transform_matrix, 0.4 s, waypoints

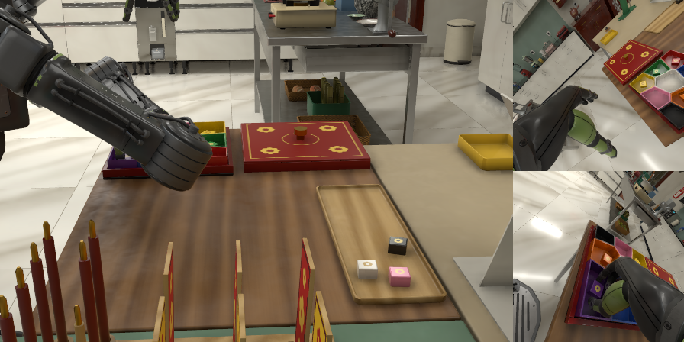R 314 10 28, 0 0 -100, 67 74 0, 19, tips 15 23 124, 15 71 125, 6 43 74, -10 40 66, -21 39 59. L 500 275 275, 1 0 -100, -82 57 0, 96, tips 15 12 123, 21 -106 124, 4 -106 125, -13 -107 122, -28 -104 102. Base. Camera -118 -1213 495, 49 79 -37, 85 -53 -1
right matrix: -0.743 0.670 0.001 0.314 0.670 0.743 -0.003 0.010 -0.003 -0.001 -1.000 0.028; gripper: 0.019; thumb: 0.015 0.023 0.124; index: 0.015 0.071 0.125; middle: 0.006 0.043 0.074; ring: -0.010 0.040 0.066; little: -0.021 0.039 0.059
left matrix: -0.565 -0.825 0.005 0.500 -0.825 0.565 0.001 0.275 -0.004 -0.004 -1.000 0.275; gripper: 0.096; thumb: 0.015 0.012 0.123; index: 0.021 -0.106 0.124; middle: 0.004 -0.106 0.125; ring: -0.013 -0.107 0.122; little: -0.028 -0.104 0.102
base: 0.000 0.000 0.000

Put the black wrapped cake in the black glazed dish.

right matrix: -0.719 0.695 0.000 0.322 0.695 0.719 -0.003 -0.001 -0.002 -0.003 -1.000 0.064; gripper: 0.025; thumb: 0.015 0.019 0.124; index: 0.015 0.074 0.125
left matrix: -0.565 -0.825 0.005 0.500 -0.825 0.565 0.002 0.276 -0.004 -0.003 -1.000 0.275
